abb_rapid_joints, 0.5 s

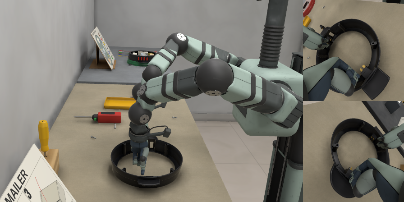R joints 113 3 58 84 52 -27 -91, 478 -14 46, -3 -47 -88, 7 88 -47, 0, tips 18 37 68, 14 42 105, 5 37 62, -8 34 55. L joints 119 28 47 95 51 -27 -114, 484 188 46, 1 47 -88, 3 88 47, 0, tips 18 -37 67, 15 -39 104, 5 -37 62, -9 -34 56. Torso joints 678. Base. Camera 516 1115 611, -5 -94 -33, -100 4 5
T_ROB_R: MoveAbsJ [113.5,3.2,57.8,83.6,51.9,-26.6,-91.1], vmax, fine, tool0;
T_ROB_R: g_MoveTo 0.0;
T_ROB_R: Set_thumb [17.5,37.2,67.6];
T_ROB_R: Set_index [14.1,42.2,105.2];
T_ROB_R: Set_middle [5.0,36.6,62.3];
T_ROB_R: Set_ring [-8.4,33.8,55.0];
T_ROB_L: MoveAbsJ [119.3,27.6,47.4,95.4,50.8,-26.8,-113.8], vmax, fine, tool0;
T_ROB_L: g_MoveTo 0.0;
T_ROB_L: Set_thumb [18.1,-37.2,67.4];
T_ROB_L: Set_index [15.1,-38.7,104.1];
T_ROB_L: Set_middle [4.8,-36.5,62.3];
T_ROB_L: Set_ring [-8.8,-33.6,55.7];
Set_torso [677.9];
Set_base [0.0,0.0,0.0];

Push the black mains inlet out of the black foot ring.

T_ROB_R: MoveAbsJ [112.1,2.9,57.0,83.3,51.0,-25.5,-91.1], vmax, fine, tool0;
T_ROB_R: Set_thumb [17.8,37.0,67.4];
T_ROB_R: Set_index [14.1,40.1,104.2];
T_ROB_R: Set_middle [5.0,37.0,63.2];
T_ROB_R: Set_ring [-8.4,33.5,55.7];
T_ROB_L: MoveAbsJ [118.6,15.5,48.3,95.2,57.0,-23.5,-101.9], vmax, fine, tool0;
T_ROB_L: Set_thumb [18.0,-38.3,67.7];
T_ROB_L: Set_index [14.5,-40.6,104.4];
T_ROB_L: Set_middle [4.8,-36.5,62.2];
T_ROB_L: Set_ring [-8.8,-33.6,55.6];
Set_base [0.0,0.1,0.0];
